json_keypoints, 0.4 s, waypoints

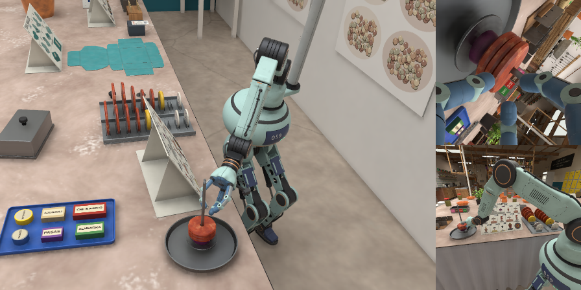R 390 -634 112, 45 -79 -42, 22 -36 91, 29, tips 0 -25 146, 19 11 146, -19 11 146. Base. Camera 1196 -1258 1060, -65 51 -56, 58 81 6
{"arm": {"points": [336.3, -540.0, 163.2, 385.1, -625.4, 90.2, 395.8, -643.3, 134.8], "thumb": [0.0, -24.6, 146.4], "index": [18.6, 11.1, 146.4], "middle": [-18.7, 10.9, 146.2]}, "base": [0.0, 0.0, 0.000]}

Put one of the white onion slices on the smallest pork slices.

{"arm": {"points": [228.6, -458.4, 203.1, 253.0, -530.4, 107.2, 269.7, -557.3, 143.8], "thumb": [0.0, -22.1, 146.4], "index": [18.4, 11.0, 146.3], "middle": [-18.3, 11.7, 146.1]}}
